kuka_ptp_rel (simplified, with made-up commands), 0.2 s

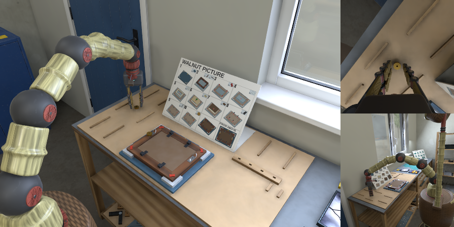R joints -23 39 19 59 0 62 -20, 721 287 826, 0 0 -100, 68 -73 0, 36. Torso joints 80. Camera -37 -628 1597, 61 54 -58, 66 -75 -2

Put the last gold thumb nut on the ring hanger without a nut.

PTP_REL {A1 -0.04, A2 0.45, A3 0.00, A4 -0.24, A5 -0.04, A6 0.03, A7 0.06}
GRIP(17.6)
